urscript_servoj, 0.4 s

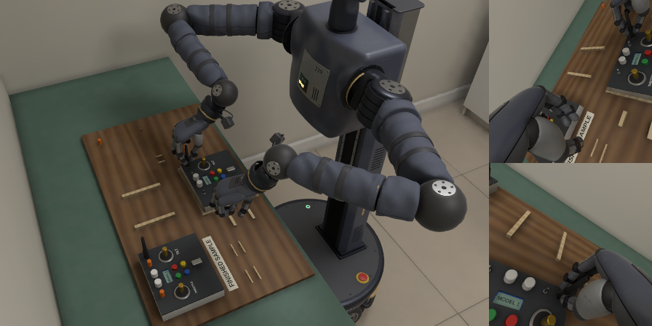R joints 90 32 -106 128 39 -88 113, 465 -73 72, 10 5 -99, 98 -15 9, 2, tips 14 36 124, 25 55 126, 6 52 124, -10 43 56, -22 42 51. L joints 104 72 -105 128 77 -51 25, 455 214 138, 1 0 -100, -81 59 0, 23, tips 15 -28 125, 23 -66 126, 7 -66 125, -10 -40 66, -22 -39 60. Torso joints 632. Base. Camera 764 894 1018, -32 -64 -69, -90 44 1
servoj([1.5719, 0.5523, -1.8566, 2.2317, 0.6743, -1.5412, 1.9662]) # right
rq_move(249) # right
set_thumb([0.014, 0.036, 0.124]) # right
set_index([0.025, 0.055, 0.126]) # right
set_middle([0.006, 0.052, 0.124]) # right
set_ring([-0.010, 0.043, 0.056]) # right
set_little([-0.022, 0.042, 0.051]) # right
servoj([1.8070, 1.2512, -1.8353, 2.2379, 1.3371, -0.8939, 0.4427]) # left
rq_move(195) # left
set_thumb([0.015, -0.028, 0.125]) # left
set_index([0.023, -0.066, 0.126]) # left
set_middle([0.007, -0.066, 0.125]) # left
set_ring([-0.010, -0.040, 0.066]) # left
set_little([-0.022, -0.039, 0.060]) # left
set_torso([0.632])
set_base([0.000, 0.000, 0.0000])

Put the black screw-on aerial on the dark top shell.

servoj([1.5866, 0.3113, -1.8436, 2.0415, 0.9676, -1.8833, 2.4705]) # right
rq_move(255) # right
set_thumb([0.020, 0.048, 0.120]) # right
set_index([0.022, 0.046, 0.122]) # right
set_middle([0.006, 0.051, 0.123]) # right
set_ring([-0.010, 0.042, 0.057]) # right
servoj([1.8084, 1.2477, -1.8342, 2.2358, 1.3393, -0.8954, 0.4431]) # left
set_middle([0.007, -0.067, 0.125]) # left
set_little([-0.021, -0.039, 0.060]) # left
